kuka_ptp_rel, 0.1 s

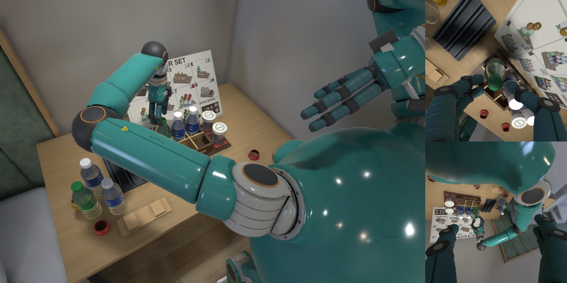R joints 139 27 -28 123 109 -97 21, 107 92 525, 32 54 -78, -59 76 28, 126, tips 0 -75 146, 12 74 147, -12 74 147. L joints 85 68 -66 90 -87 91 6, 516 285 191, 0 -1 -100, 81 -58 0, 40, tips 0 29 145, 12 -29 146, -12 -28 146. Torso joints 471. Base. Camera -110 411 775, 58 -32 -75, -39 -92 9

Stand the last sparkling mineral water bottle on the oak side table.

L: PTP_REL {A1 -0.62, A2 -0.09, A3 -0.14, A4 -0.03, A5 -0.40, A6 -0.62, A7 -0.14}
L: GRIP(33.0)
L: SET_thumb({thumb_x 0.0, thumb_y -4.6, thumb_z -1.2})
L: SET_index({index_x 0.0, index_y 4.0, index_z -1.0})
L: SET_middle({middle_x 0.0, middle_y 4.4, middle_z -1.5})
